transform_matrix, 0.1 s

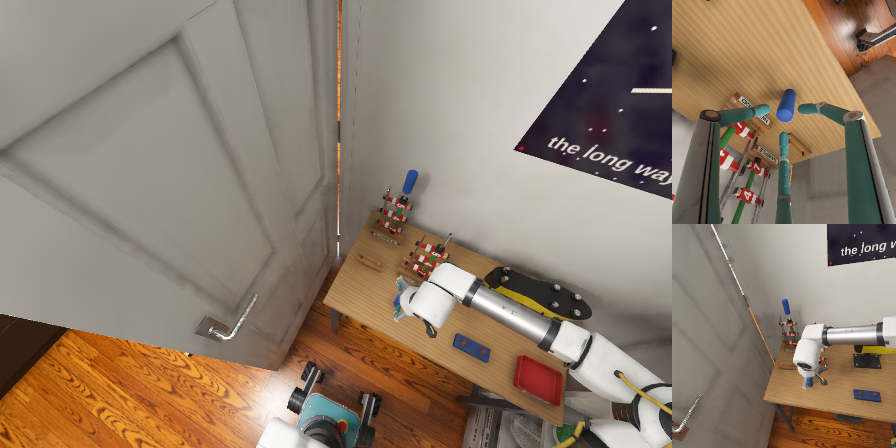R 518 -82 106, 30 8 -95, -27 96 0, 49, tips 0 -31 200, 27 16 199, -27 15 199. Base. Camera 212 21 985, 46 21 -86, 40 -91 0
matrix: -0.915 -0.270 0.298 0.518 -0.257 0.963 0.084 -0.082 -0.310 0.000 -0.951 0.106; gripper: 0.049; thumb: 0.000 -0.031 0.200; index: 0.027 0.016 0.199; middle: -0.027 0.015 0.199
base: 0.000 0.000 0.000

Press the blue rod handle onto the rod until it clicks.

matrix: -0.909 -0.293 0.296 0.524 -0.278 0.956 0.092 -0.078 -0.310 0.001 -0.951 0.085; index: 0.027 0.015 0.199
